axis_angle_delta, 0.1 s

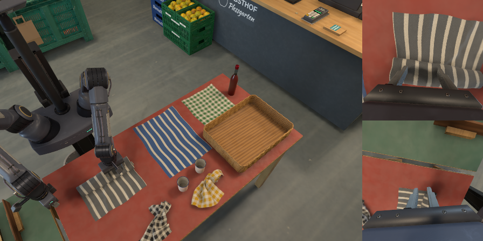R 508 -236 171, 0 0 -100, -97 -25 0, 22. L 488 53 61, 0 0 -100, -1 -100 0, 78. Base. Camera 1118 1 1216, -47 36 -80, 62 78 -1

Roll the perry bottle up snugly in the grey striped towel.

right position: 0.0 0.0 0.0
left position: -0.8 0.0 0.2
